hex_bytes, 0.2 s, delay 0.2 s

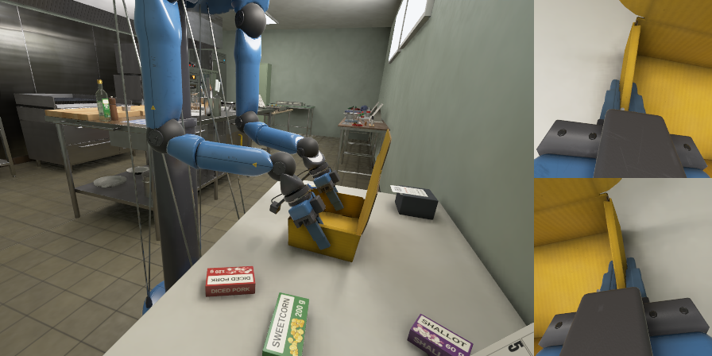R 166 362 582, 54 81 -23, -39 0 -92, 13. L 266 362 816, 54 81 -22, -39 0 -92, 13. Base. Camera 400, 2 32 95, 100 -5 0

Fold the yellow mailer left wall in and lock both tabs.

7EE7FF81E800800800E547E4801829800800800E54800800800
